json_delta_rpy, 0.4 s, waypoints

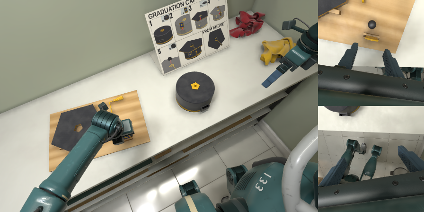R 394 -193 251, 1 25 -97, 39 -89 -23, 110. L 408 366 102, 17 0 -99, -1 -100 0, 54. Base. Camera 139 246 754, 47 -7 -88, -28 -96 -7

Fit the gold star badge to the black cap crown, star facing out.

{"right": {"position": {"x": 0.1, "y": 0.2, "z": 0.2}, "rotation": {"roll": -0.1, "pitch": 0.0, "yaw": -0.1}}, "left": {"position": {"x": 10.0, "y": -0.2, "z": -54.5}, "rotation": {"roll": 0.0, "pitch": -1.3, "yaw": 1.0}}, "base": {"forward": -0.1, "left": 0.1, "turn_left": 0.0}}
